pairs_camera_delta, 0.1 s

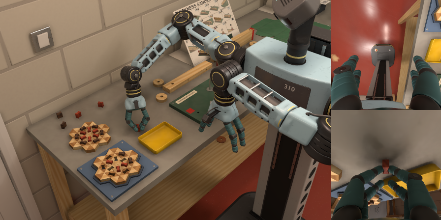R -111 69 1494, 11 95 30, 97 -16 16, 7, tips 19 -12 131, 19 12 131, -19 12 131, -19 -12 131. L 174 78 1123, 3 79 61, -70 -42 58, 112, tips 19 66 131, 19 -66 131, -19 -66 131, -19 66 131. Base. Camera 1001, -3 -79 -61

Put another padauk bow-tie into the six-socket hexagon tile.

R: position x=+0 y=+0 z=+0 grip=-7 thumb thumb_x=+0 thumb_y=+3 thumb_z=-1 index index_x=+0 index_y=-5 index_z=-1 middle middle_x=+0 middle_y=-4 middle_z=-1 ring ring_x=+0 ring_y=+4 ring_z=-1 | L: position x=+0 y=+0 z=+0 rotation rx=-0.1 ry=+0.0 rz=+0.0
